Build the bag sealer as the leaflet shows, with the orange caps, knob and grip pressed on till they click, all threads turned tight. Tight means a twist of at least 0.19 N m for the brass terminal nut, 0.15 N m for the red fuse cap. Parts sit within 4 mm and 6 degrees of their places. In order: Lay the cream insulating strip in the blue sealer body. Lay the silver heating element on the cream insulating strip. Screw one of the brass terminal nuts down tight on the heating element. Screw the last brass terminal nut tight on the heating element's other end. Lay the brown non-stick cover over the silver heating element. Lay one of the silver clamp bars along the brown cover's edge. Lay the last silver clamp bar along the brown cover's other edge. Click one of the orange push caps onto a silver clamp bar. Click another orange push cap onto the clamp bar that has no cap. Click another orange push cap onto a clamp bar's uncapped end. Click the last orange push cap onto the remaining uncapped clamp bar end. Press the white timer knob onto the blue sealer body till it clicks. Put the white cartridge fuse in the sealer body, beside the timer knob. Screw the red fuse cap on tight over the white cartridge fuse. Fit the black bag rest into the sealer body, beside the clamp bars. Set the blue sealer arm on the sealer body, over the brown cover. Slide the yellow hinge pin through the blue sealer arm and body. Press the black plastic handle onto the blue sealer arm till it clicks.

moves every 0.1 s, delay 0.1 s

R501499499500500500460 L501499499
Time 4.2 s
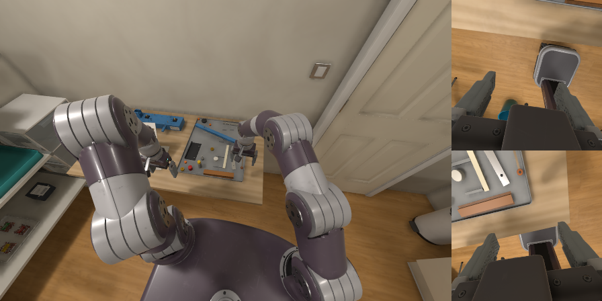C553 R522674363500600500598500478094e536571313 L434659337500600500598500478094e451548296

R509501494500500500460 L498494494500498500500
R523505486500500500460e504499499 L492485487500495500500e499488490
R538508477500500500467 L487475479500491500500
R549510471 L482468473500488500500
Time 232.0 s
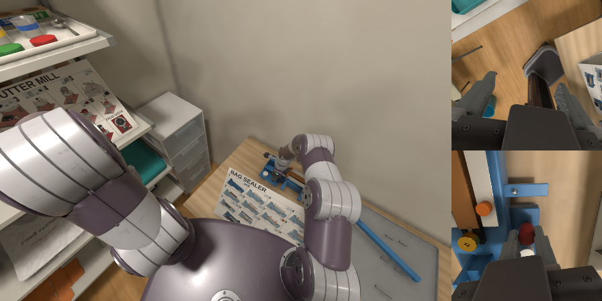C553 R570711361500600500433500426026e565597322 L413634310500600500596500527094e458537273

R501499499500548500500
R501499499500536500500
R501499499500520500500
R500499499500507500510
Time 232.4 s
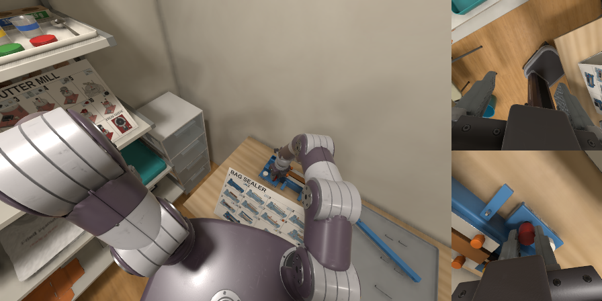C553 R570711361500600501402500481026e565597322 L413634310500600500596500527094e458537273

R500499499500501500509
hold
hold
R500500498500496500500
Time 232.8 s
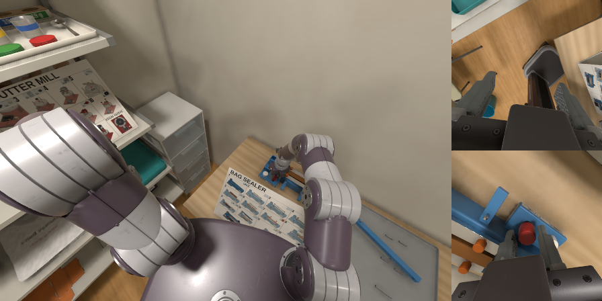C553 R570711361500600501401500484035e564597322 L413633310500600500596500527094e458537273

R500499499500476500500
R501499499500454500500
R501499499500444500500
R500500499500443500500
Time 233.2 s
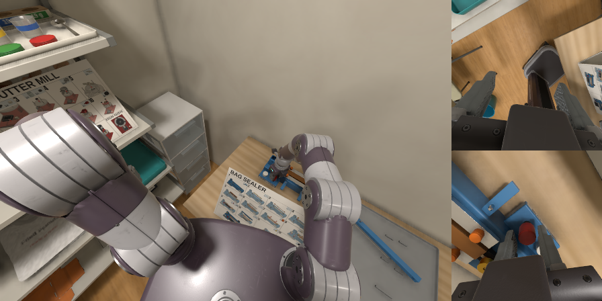C553 R570711361500600500420500441035e565597322 L413633310500600500596500527094e458537273

R500499499500443500500
R500499499500443500500
R500499499500443500500
R500499499500442500500
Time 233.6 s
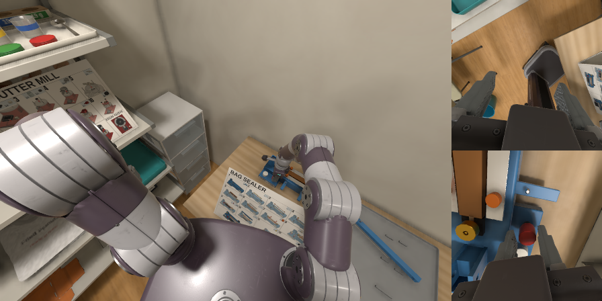C553 R570711361500600500493500400035e565597322 L413633310500600500596500527094e458537273

R500499499500442500500
R500499499500442500500
R500499499500443500500
R501499499500443500500
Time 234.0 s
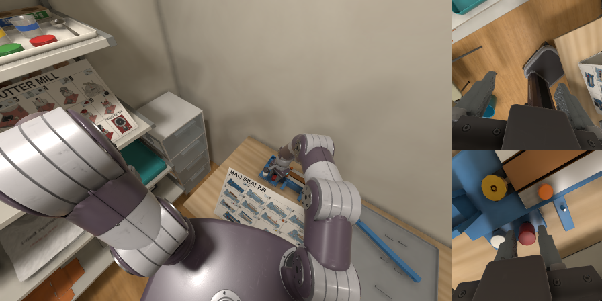C553 R570711361500600501573500431035e564597322 L413633310500600500596500527094e458537273

R501500499500443500500
R500500499500443500500
R500499499500442500500
R500499499500442500500
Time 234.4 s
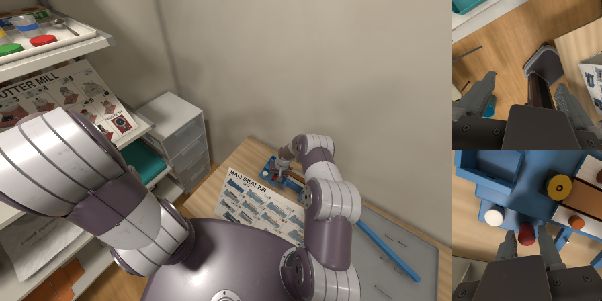C553 R570711360500600500599500510035e565597322 L413633310500600500596500527094e458537273

R500499499500442500500
R500499499500443500500
R501499500500443500500
R501499499501443500500
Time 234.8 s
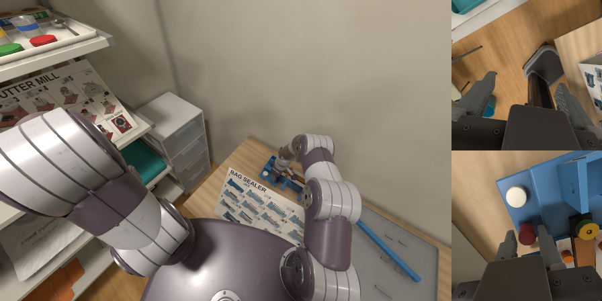C553 R570711361500600500555500583035e565597322 L413633310500600500596500527094e458537273

R500499499501443500500
R500499499500442500500
R500499499500442500500
R500499499501444500500
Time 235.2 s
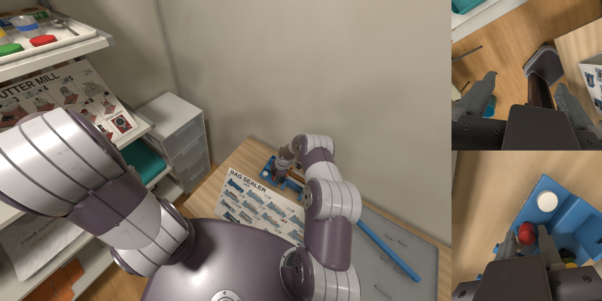C553 R570711361500600500472500596035e565597322 L413633310500600500596500527094e458537273

R500499499501452500500
R500499499500463500500
R500499499500479500500
hold
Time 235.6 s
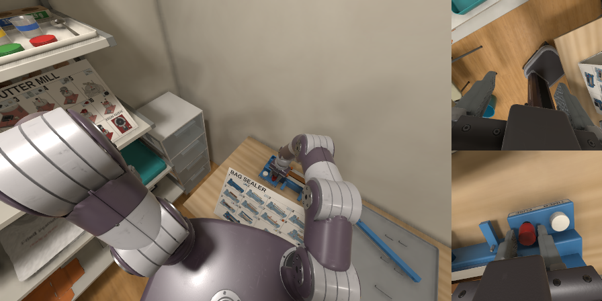C553 R570711360500600500420500560035e565597322 L413633310500600500596500527094e458537273

hold
R501500499500500500465
hold
hold
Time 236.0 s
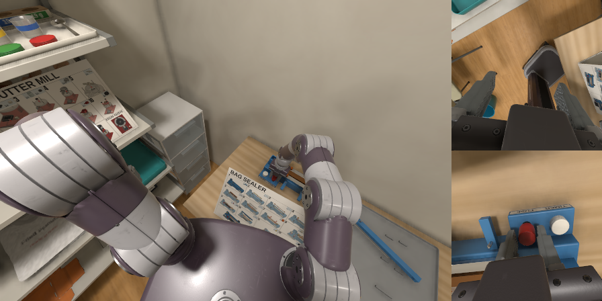C553 R570711361500600500418500558026e565597322 L413633310500600500596500527094e458537273

hold
R500499499500504500500
R500499499500524500500
R501499499500544500500
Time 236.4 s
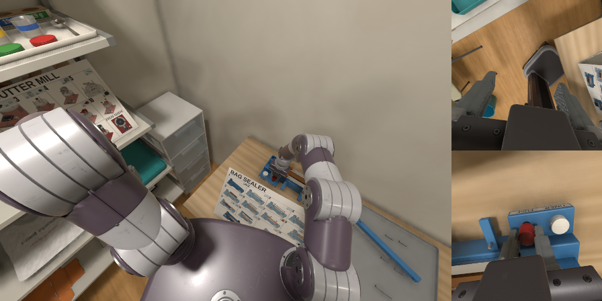C553 R570711360500600500428500570026e565597322 L413633310500600500596500527094e458537273

R501499499500553500500
R501499499500556500500
R501499499500555500500
R501499499500555500500
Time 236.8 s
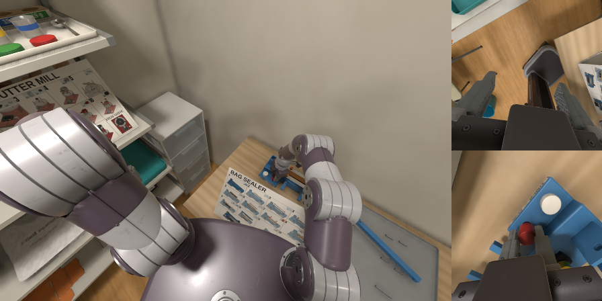C553 R570711360500600500503500600026e565597322 L413634310500600500596500527094e458537273

R501499499500555500500
R501499499500556500500
R501499499500555500500
R501499499500555500500
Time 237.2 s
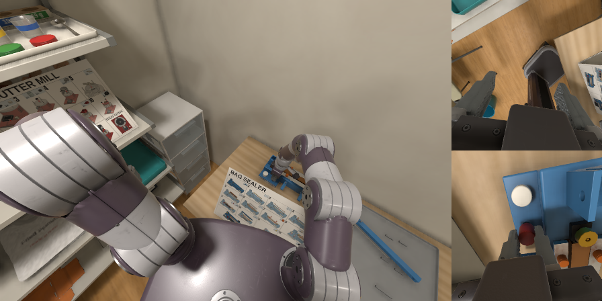C553 R570711360500600501577500564026e565597322 L413634310500600500596500527094e458537273

R501499499500555500500
R500499499499555500500
R500499499499555500500
R500499499500555500500
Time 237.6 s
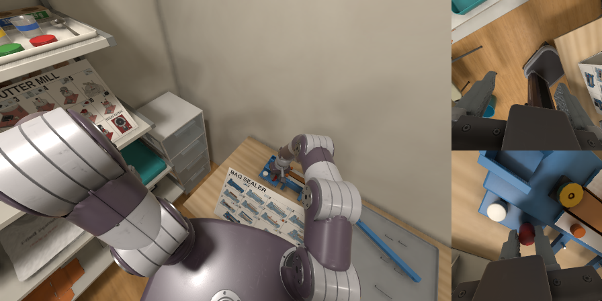C553 R570711361500600500599500486026e564597322 L413633310500600500596500527094e458537273

R500499499500555500500
R500499499500555500500
R500499499500555500500
R500499499500555500500
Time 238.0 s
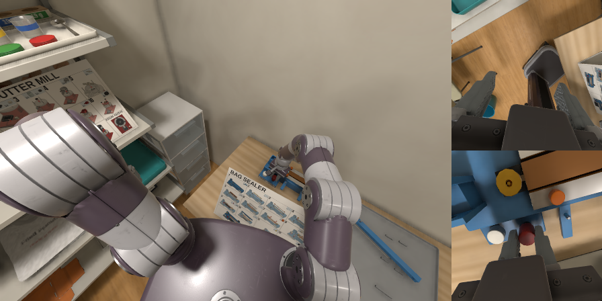C553 R570712361500600500556500417026e565597322 L413633310500600500596500527094e458537273

R500499499500556500500
R500499499500554500500
R500500499500547500500
R501500499500536500500
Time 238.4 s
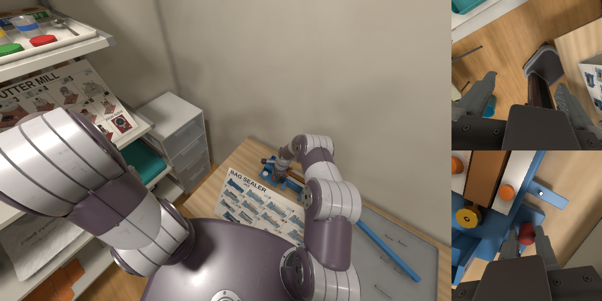C553 R570712361500600500482500402026e565597322 L413633310500600500596500527094e458537273

R501500499500521500500
hold
hold
hold
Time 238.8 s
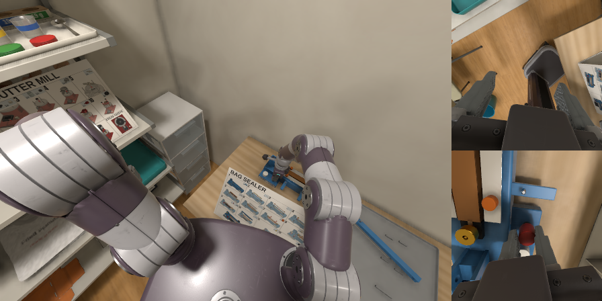C553 R570712361500600500465500406026e565597322 L413633310500600500596500527094e458537273

R500500499500501500510
R500500499500501500507
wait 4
R500499500
hold
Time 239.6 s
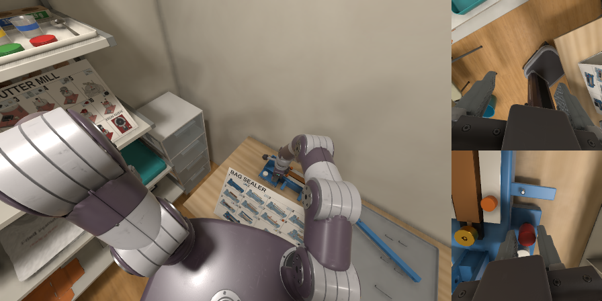C553 R570712360500600500464500407033e565597322 L413633310500600500596500527094e458537273

R500491499
R500477499501501500500
R507472488501507500500
R519479468500517500500
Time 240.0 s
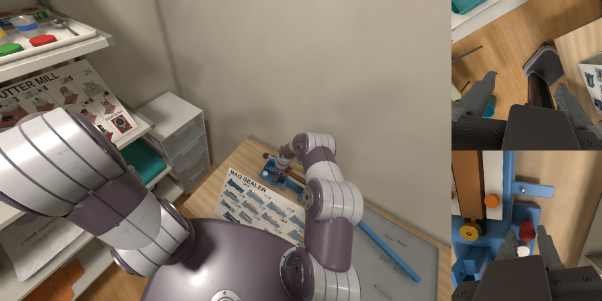C553 R571706360500600501462501407033e565590319 L413634310500600500596500527094e458537273

R527490455499525500486
R530498453499529500500
R528503455499530500500
R525504459499530500500
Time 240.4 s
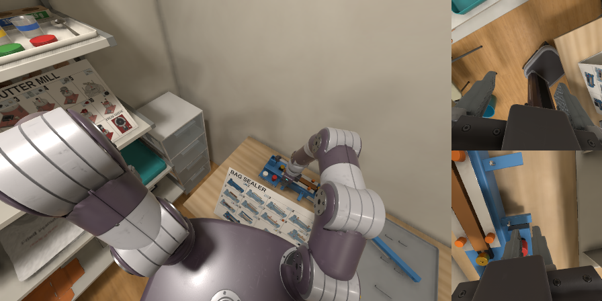C553 R582702342500600501431501428019e574582312 L413633310500600500596500527094e458537273

R522504463499531500500
R520504465499531499500
R519504467499530499500
R519504468500531500500
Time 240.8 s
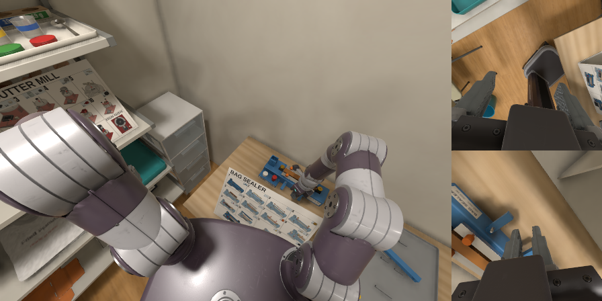C553 R591704327500600500406500466019e583581306 L413633310500600500596500527094e458537273

R521504466500531500500
R524505460499530500500
R527506455499528499500
R530507450500525499500e536503474 Le500501500
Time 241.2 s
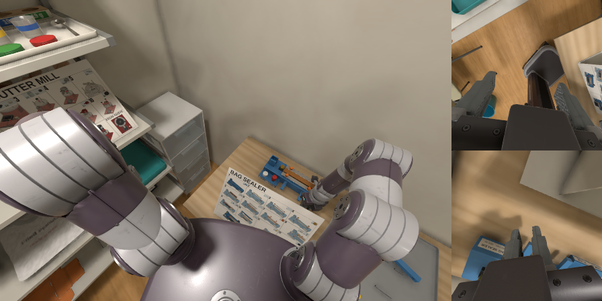C553 R601706311500600500401500511019e594582298 L413633310500600500596500527094e458537273

R531507448500524500500
R532507448500524500500
R532508449500523500500
R530510452500522500500
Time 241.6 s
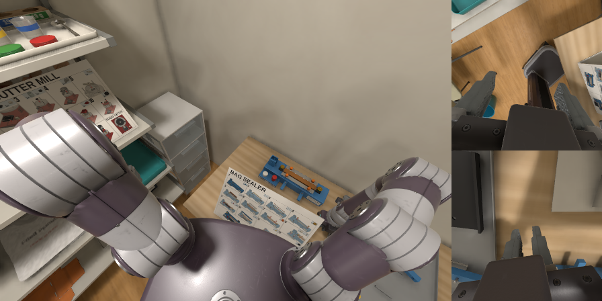C553 R614710289500600500411500546019e609584282 L413634310500600500596500527094e457538273

R524511460500518500500
R517512472500512500500e511513474 Le499500500
R509509486500507499500
R504504495
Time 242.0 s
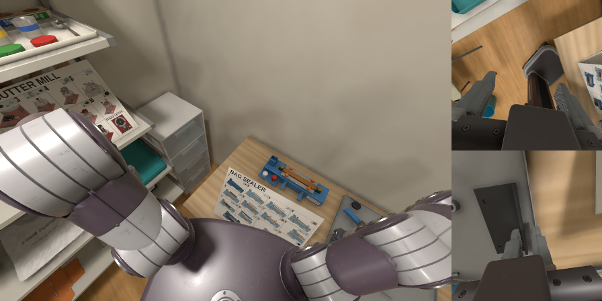C553 R623715274500600500424500565019e615589271 L413633310500600500596500527094e457537274

hold
hold
hold
hold
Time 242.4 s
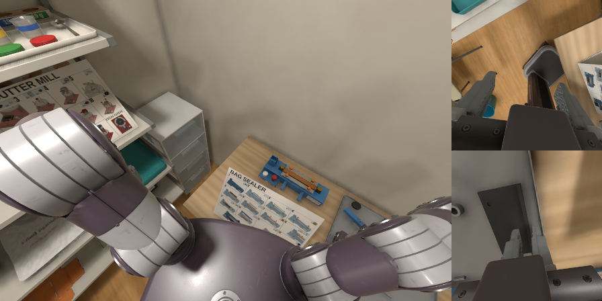C553 R624716274501600500425500566019e616590271 L413633310500600500596500527094e457537273

R499499500
hold
R499499501
hold
hold
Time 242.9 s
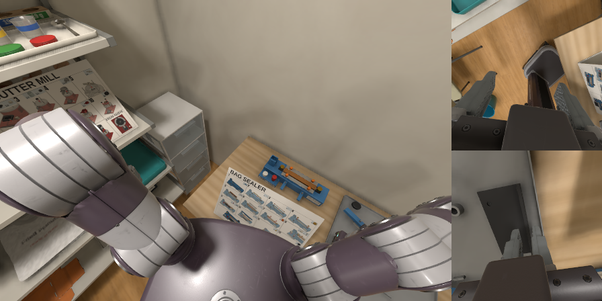C553 R624716274501600500425500566019e615589271 L413633310500600500596500527094e457537273

hold
R499509499
R499517499e510517503 Le500501500
R499517500e511517504
R500513500e507513503
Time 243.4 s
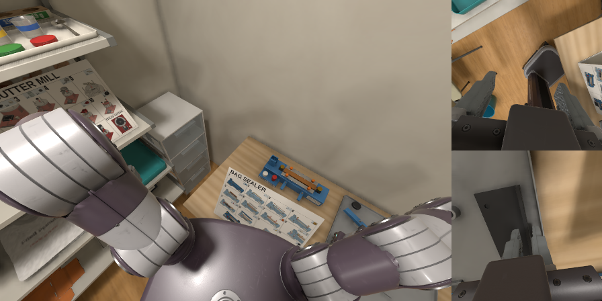C553 R624720274500600500425500566019e619595272 L413633310500600500596500527094e458537273

R500510500
R499507500500500500500
R498504500
R499501500500500500481
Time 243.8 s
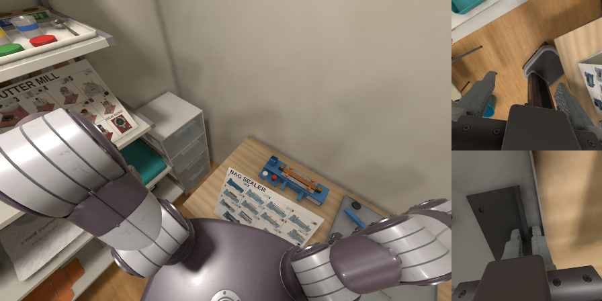C553 R624725274500600500425500566019e620598272 L413633310500600500596500527094e457537273

hold
hold
hold
R499497500
R497489502500498500500
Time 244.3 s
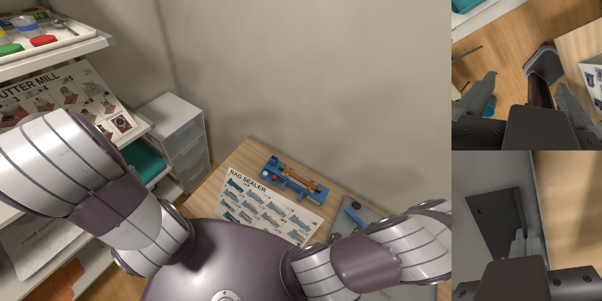C553 R624725274500600500425500566005e619598272 L413633310500600500596500527094e457537273

R494481508500496500500
R485477522500490500500
R477476536500483500500
R471478545500478501500
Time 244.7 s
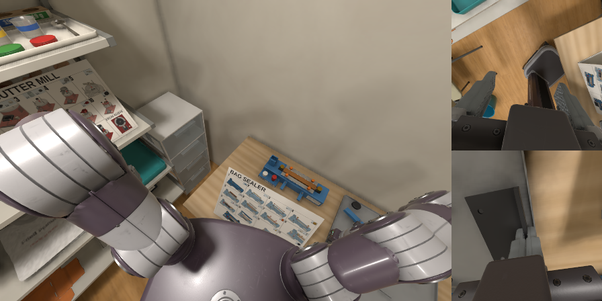C553 R619717281501600500418501557005e613589281 L413633310500600500596500527094e457537274

R468481550500475501500e470482544 Le500501500
R467483551500474500500e465485542
R468485551500474500500e457488531 Le500500500
R472487545500472500500e459492520 Le500499500
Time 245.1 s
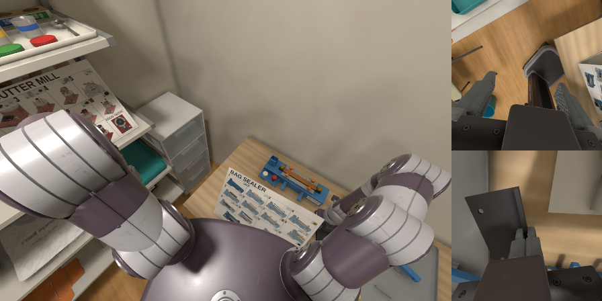C553 R606709302500600500403500523005e597582297 L413633310500600500596500527094e458538273

R476488538500469500500e468493517
R479491530501468501500
R482494526501468501500
R484495526500468500500
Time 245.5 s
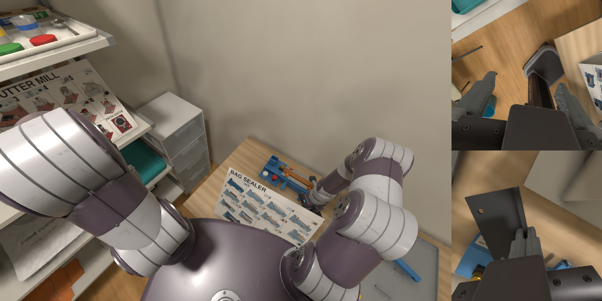C553 R596704318500600500403500478005e586580304 L413633310500600500596500527094e458537273

R484495527500468500500
R483498528500469501500
R483502527501471501500
R487506520501477500500
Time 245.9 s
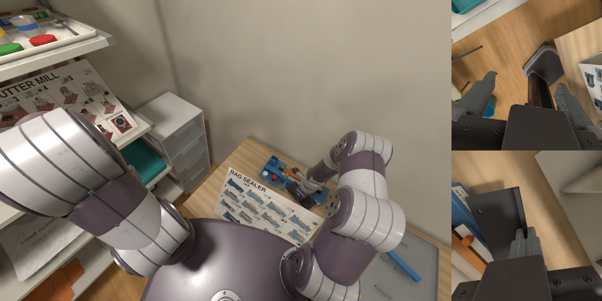C553 R589703330500600500424500436005e579581310 L413633310500600500596500527094e458537273

R492509512501485500500
R496506505501492500500
hold
R500500498500500500500
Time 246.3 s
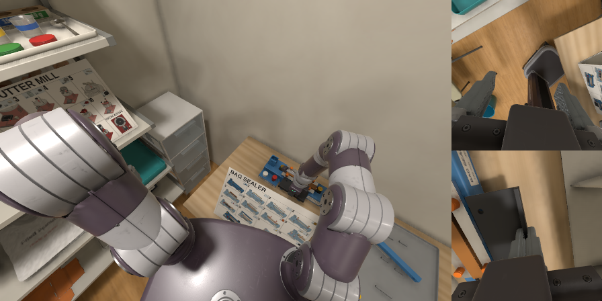C553 R585706334500600500438501422005e577584312 L413633310500600500596500527094e458537273

hold
hold
hold
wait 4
R501502499
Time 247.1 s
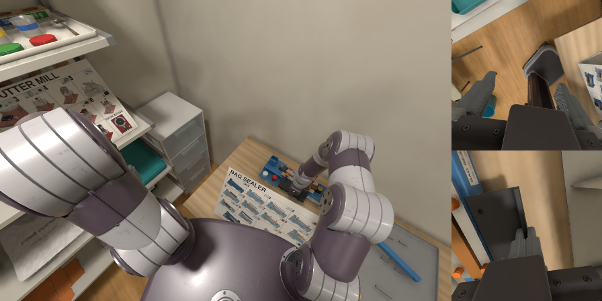C553 R585706334500600500438500422005e577584312 L413633310500600500596500527094e458537273

R501505499501500501500
R501507499
R501508499
R500509499
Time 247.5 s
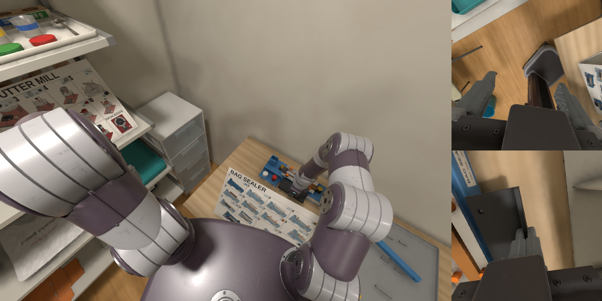C553 R586710334499600501438500422005e578587313 L413633310500600500596500527094e458537273

R499509499
hold
R500501499
hold
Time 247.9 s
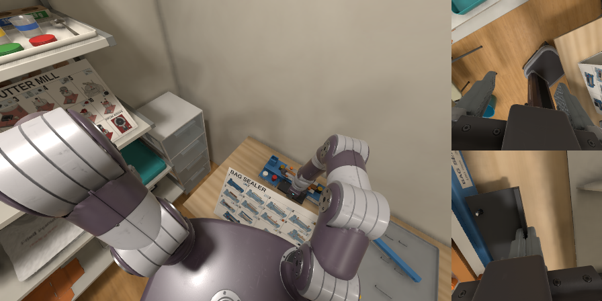C553 R586712334500600501438500422005e578589313 L413633310500600500596500527094e458537273

hold
R500499499500500500510
R500499499500500500507
hold
hold
